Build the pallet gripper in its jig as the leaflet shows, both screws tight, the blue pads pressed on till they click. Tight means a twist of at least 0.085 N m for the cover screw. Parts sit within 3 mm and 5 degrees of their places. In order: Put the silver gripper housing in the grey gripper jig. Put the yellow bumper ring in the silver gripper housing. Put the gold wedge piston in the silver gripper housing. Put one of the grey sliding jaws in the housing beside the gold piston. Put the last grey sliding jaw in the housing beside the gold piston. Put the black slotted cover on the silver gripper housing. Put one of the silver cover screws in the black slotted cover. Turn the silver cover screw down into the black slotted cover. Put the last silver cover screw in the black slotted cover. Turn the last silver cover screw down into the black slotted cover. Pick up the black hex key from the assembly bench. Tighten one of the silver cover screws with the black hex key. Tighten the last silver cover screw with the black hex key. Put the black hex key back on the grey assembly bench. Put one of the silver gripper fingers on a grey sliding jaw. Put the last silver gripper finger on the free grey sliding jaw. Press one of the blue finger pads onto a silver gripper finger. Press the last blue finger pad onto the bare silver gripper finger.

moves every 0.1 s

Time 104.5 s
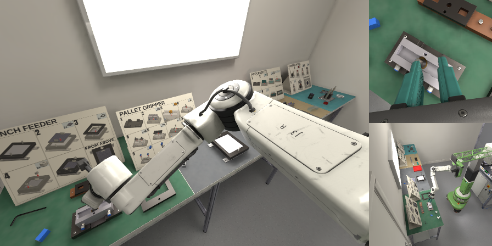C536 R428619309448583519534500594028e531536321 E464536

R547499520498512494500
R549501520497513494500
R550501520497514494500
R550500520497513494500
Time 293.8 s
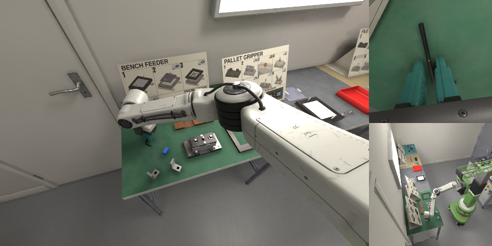C551 R459638341500600500592500460018e534552308 E478550

hold
hold
hold
hold
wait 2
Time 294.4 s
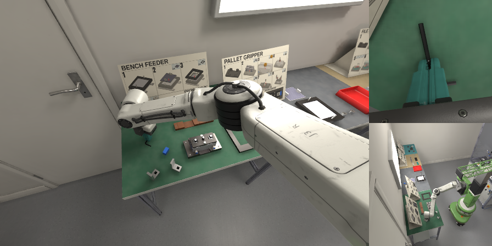C551 R459638341500600500592500460005e533551308 E478550

R500487499
R500472500
R500460501e508476508
R500457501500503500500e507474508
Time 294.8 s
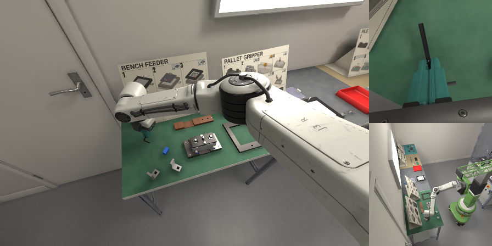C551 R459628341500600500592500460005e536546310 E478550

R499461502500511499500e504477505
R498470503500519499500
R496483505500525500500
R496493506500529500500
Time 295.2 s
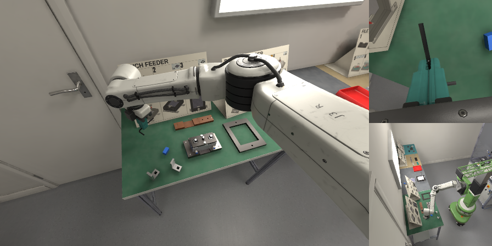C551 R458615343500600500579500439005e536539312 E478550

R497499507500532500500e493501498
R496500507500532500500e491499498
R496500507500532500500
R496502507500532500500
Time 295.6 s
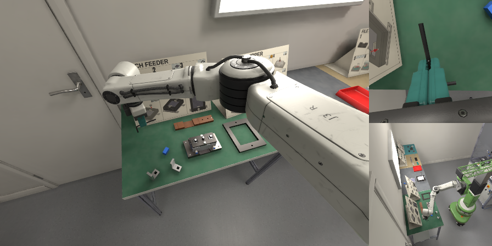C551 R456615346500600500543500410005e533539311 E478550

R497514506500528500500
R498529505500522500500
R499538502501513500500e490521492
R499537501501505500500e491518491
